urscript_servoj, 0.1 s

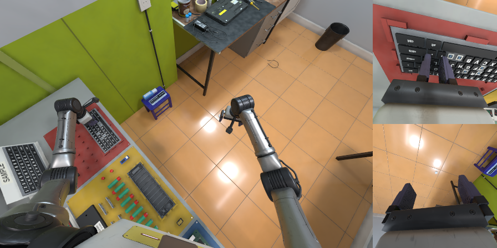R joints 38 14 -42 73 33 -95 33, 565 -139 58, 0 0 -100, 0 100 0, 94. L joints 3 35 21 76 31 -93 124, 376 610 23, 0 0 -100, -51 -86 0, 21. Torso joints 451. Camera 214 14 772, 35 9 -93, 26 -97 0
servoj([0.6547, 0.2440, -0.7288, 1.2762, 0.5826, -1.6598, 0.5828]) # right
rq_move(0) # right
servoj([0.0605, 0.6048, 0.3660, 1.3202, 0.5334, -1.6180, 2.1614]) # left
rq_move(198) # left
set_torso([0.451])

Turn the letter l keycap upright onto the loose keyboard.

servoj([0.0588, 0.6069, 0.3693, 1.3313, 0.5354, -1.6287, 2.1644]) # left
rq_move(255) # left
